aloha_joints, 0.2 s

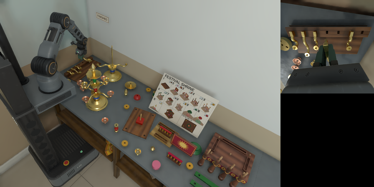R joints -29 47 96 18 37 81, 467 271 893, -8 17 -98, 91 40 0, 11. Torso joints 575. Base. Camera -258 -1023 1879, 56 44 -70, 68 -73 9
[-0.515, 0.825, 1.675, 0.314, 0.647, 1.418, 0.12, 0.575, 0.000, 0.000, 0.000]

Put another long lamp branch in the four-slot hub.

[-0.477, 0.793, 1.651, 0.260, 0.740, 1.269, 0.08, 0.575, 0.000, 0.000, 0.000]
